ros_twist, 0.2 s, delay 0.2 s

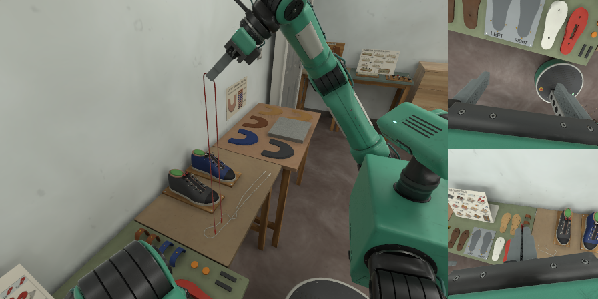R 566 107 674, 67 21 -71, 28 -96 -1, 1. L 456 533 367, 0 0 -100, 0 -100 0, 110. Base. Camera 314 599 817, 35 -76 -54, -91 -41 -2

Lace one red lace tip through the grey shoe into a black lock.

right_twist: {linear: {x: 0.000, y: 0.000, z: 0.000}, angular: {x: 0.00, y: 0.00, z: 0.00}}
right_gripper: {position: 0.000}
left_twist: {linear: {x: 0.000, y: 0.000, z: 0.000}, angular: {x: 0.00, y: 0.00, z: 0.00}}
left_gripper: {position: 0.110}
cmd_vel: {linear: {x: 0.000, y: 0.000}, angular: {z: 0.00}}
